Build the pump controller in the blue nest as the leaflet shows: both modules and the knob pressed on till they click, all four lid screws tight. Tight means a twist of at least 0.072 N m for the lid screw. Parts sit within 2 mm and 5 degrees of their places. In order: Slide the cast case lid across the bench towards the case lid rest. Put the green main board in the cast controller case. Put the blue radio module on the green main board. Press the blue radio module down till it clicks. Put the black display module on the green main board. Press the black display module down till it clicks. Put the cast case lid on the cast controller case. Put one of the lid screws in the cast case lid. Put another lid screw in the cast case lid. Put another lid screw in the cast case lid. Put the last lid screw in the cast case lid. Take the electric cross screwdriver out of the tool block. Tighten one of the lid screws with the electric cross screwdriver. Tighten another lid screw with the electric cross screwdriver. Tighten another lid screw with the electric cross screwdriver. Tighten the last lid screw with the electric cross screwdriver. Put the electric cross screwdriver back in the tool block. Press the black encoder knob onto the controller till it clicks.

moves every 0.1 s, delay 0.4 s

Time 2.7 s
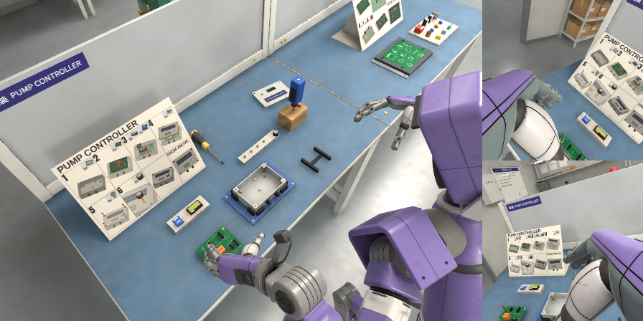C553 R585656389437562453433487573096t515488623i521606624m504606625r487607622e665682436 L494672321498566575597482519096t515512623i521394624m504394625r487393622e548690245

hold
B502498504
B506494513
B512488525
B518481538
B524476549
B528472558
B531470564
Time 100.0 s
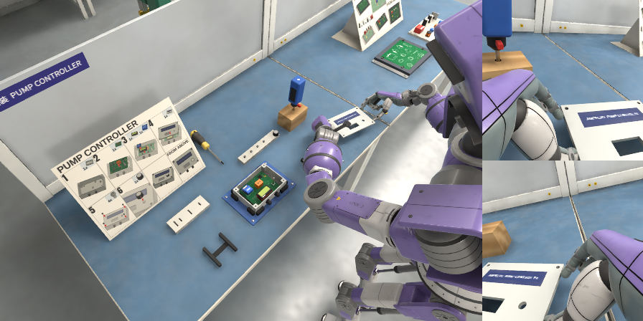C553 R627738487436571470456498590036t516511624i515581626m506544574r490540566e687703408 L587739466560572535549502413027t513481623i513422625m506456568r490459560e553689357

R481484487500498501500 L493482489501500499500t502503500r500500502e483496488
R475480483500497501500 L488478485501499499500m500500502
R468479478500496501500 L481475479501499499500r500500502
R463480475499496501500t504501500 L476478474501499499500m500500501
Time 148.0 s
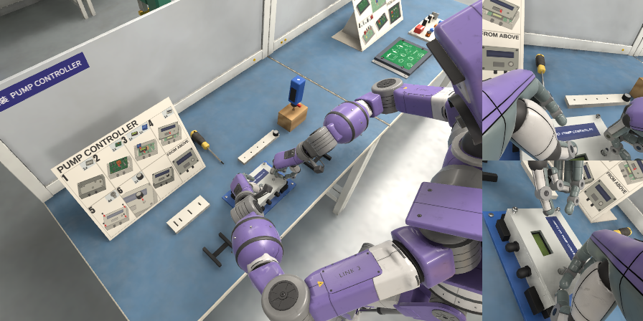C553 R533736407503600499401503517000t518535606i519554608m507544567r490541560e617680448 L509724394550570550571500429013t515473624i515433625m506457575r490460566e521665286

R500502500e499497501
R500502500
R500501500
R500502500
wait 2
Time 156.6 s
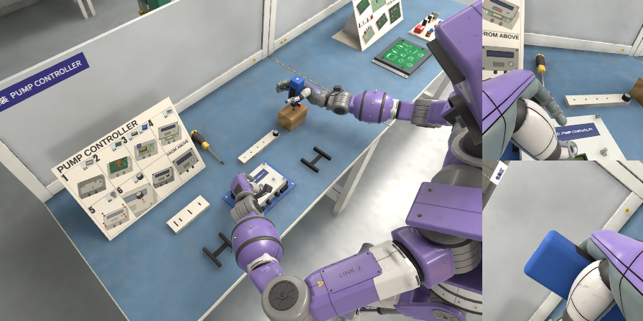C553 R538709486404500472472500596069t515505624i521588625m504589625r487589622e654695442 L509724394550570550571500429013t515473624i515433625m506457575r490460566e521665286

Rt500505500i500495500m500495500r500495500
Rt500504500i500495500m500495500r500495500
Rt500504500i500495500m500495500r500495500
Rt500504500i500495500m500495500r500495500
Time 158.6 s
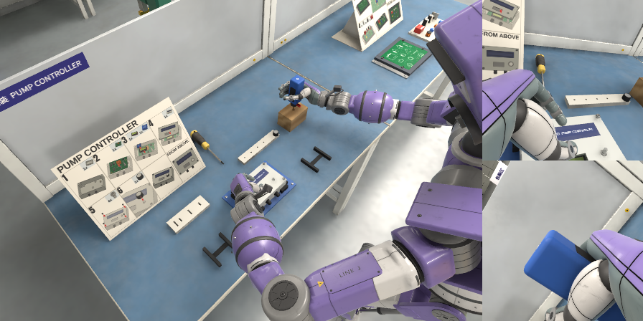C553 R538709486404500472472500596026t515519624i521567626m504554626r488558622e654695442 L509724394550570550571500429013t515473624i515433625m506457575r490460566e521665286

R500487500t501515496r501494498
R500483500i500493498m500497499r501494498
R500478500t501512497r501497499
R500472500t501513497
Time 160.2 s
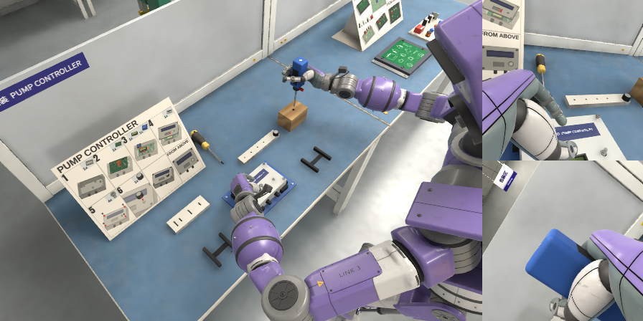C553 R538688486404500472472499596006t515531622i520557623m504547622r488552620e658692445 L509725395550570550571500429013t515473624i515433625m506457575r490460566e521665286

R491501454501498499500
R490500450
R490500450500498500500e491522466
R490500449e491519466
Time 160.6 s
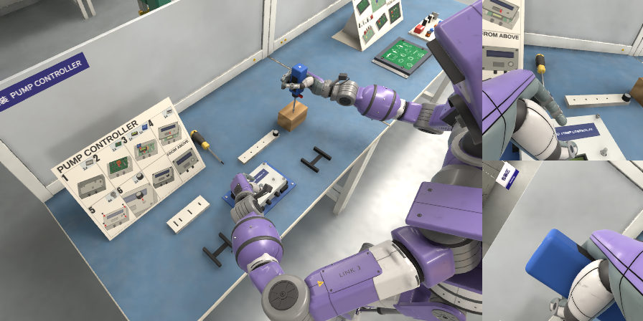C553 R535689473404499471471500596006t515531622i520557623m504547622r488552620e656701436 L509724394550570550571500429013t515473624i515433625m506457575r490460566e521665286

R490500448500498500500
R490500449501498500500
R489501448501498500500
R489500449500498500500
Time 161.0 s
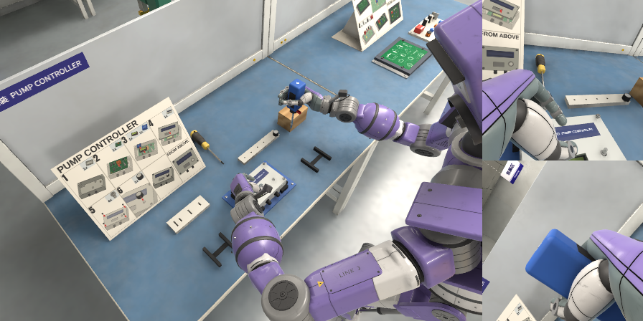C553 R531689450405500468468499595006t515531622i520557623m504547622r488552620e653711420 L509725394550570550571500429013t515473624i515433625m506457575r490460566e521665286

R490500448500497500500
R490500450
R491500454500498500500
R492501460500498499500
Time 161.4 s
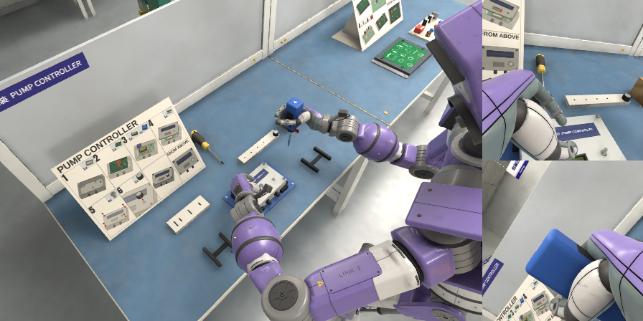C553 R527690428406500466466499594006t515531622i520557623m504547622r488552620e648717402 L509724394550570550571500429013t515473624i515433625m506457575r490460566e521665286

R494503469501498499500e497500480
R496506481e501500493
R498509491e503500499
R500507497e503500501
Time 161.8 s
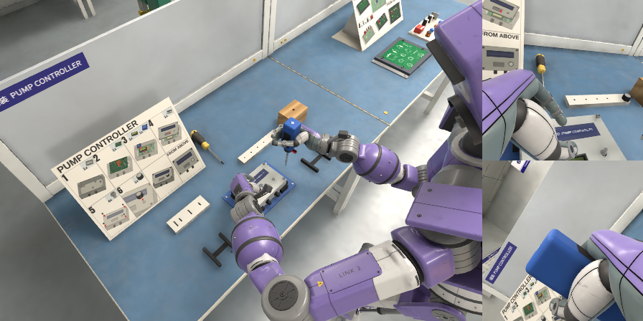C553 R523690408407500463463498593006t515531622i520557623m504547622r488552620e644718384 L509724394550570550571500429013t515473624i515433625m506457575r490460566e521665286

Re502500502
R500499500
hold
R500500500
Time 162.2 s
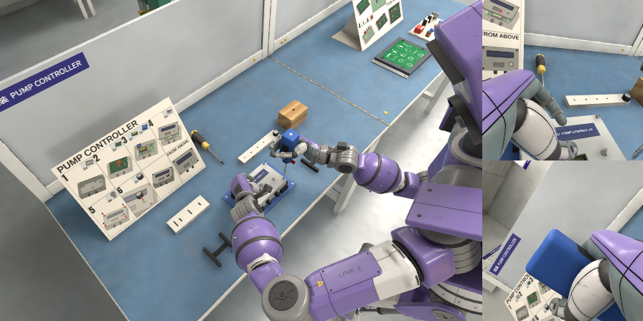C553 R522693402407500462462498593006t515531622i520557623m504547622r488552620e645718382 L509724394550570550571500429013t515473624i515433625m506457575r490460566e521665286

R500502500
R500504500
R500505501t502514496
R500504501i501497500
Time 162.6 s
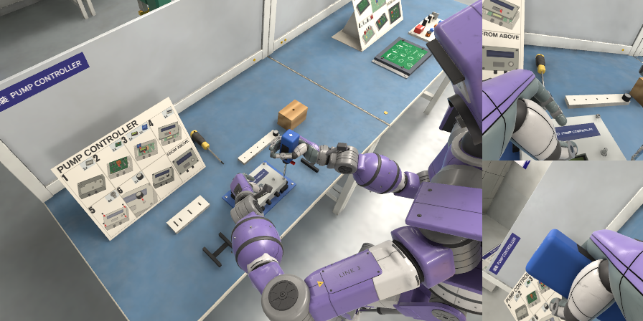C553 R522693402407500462462498593006t515531622i520557623m504547622r488552620e645718382 L509725394550570550571500429013t515473624i515433625m506457575r490460566e521665286

R500503500
R500503500
R500503500
R500503500
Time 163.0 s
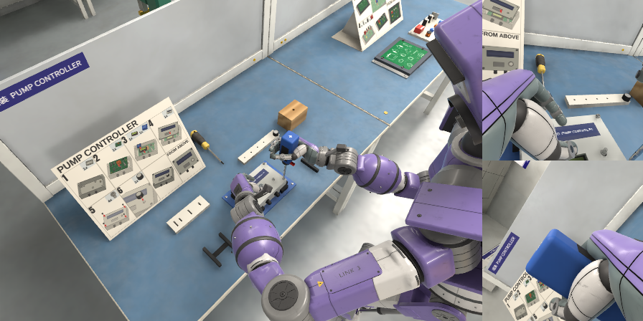C553 R522695403407500462462498593005t516532622i520558623m504547622r488552620e645718382 L509725394550570550571500429013t515473624i515433625m506457575r490460566e521665286

R500503500
R500503500
hold
R500503500t500512497i499495498
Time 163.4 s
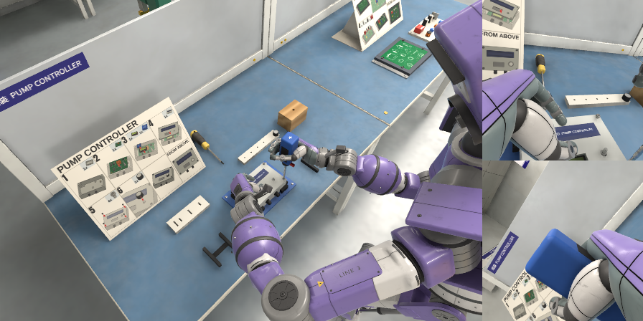C553 R522696403407500462462498593006t516532622i521559624m504547622r488552620e645718382 L509724394550570550571500429013t515473624i515433625m506457575r490460566e521665286

hold
hold
hold
hold
hold
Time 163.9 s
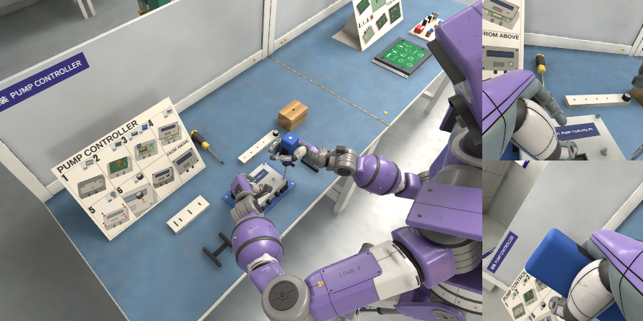C553 R522696402407501462462498593006t517532622i521558623m504547622r489552620e645718382 L509725394550570550571500429013t515473624i515433625m506457575r490460566e521665286

hold
hold
hold
R500503500
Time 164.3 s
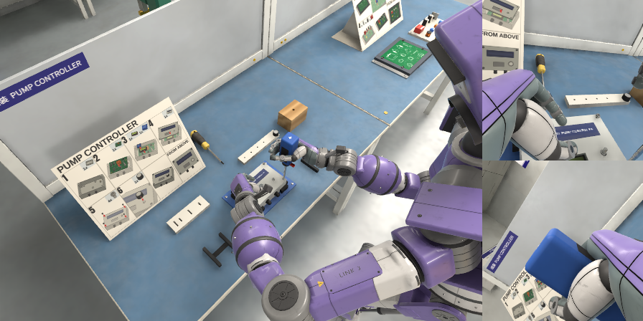C553 R522697402407501462462498593005t517532622i521558623m504547622r489552620e645718382 L509725394550570550571500429013t515473624i515433625m506457575r490460566e521665286

hold
R500504500t499512497r500498499
hold
hold
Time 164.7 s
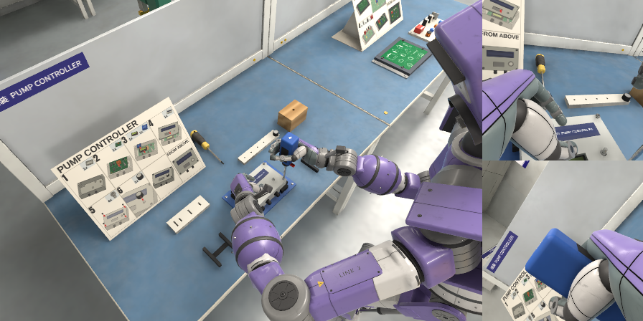C553 R522697402407501462462498593005t517532622i521558623m504547622r489552620e645718382 L509724394550570550571500429013t515473624i515433625m506457575r490460566e521665286

hold
hold
hold
R500504500
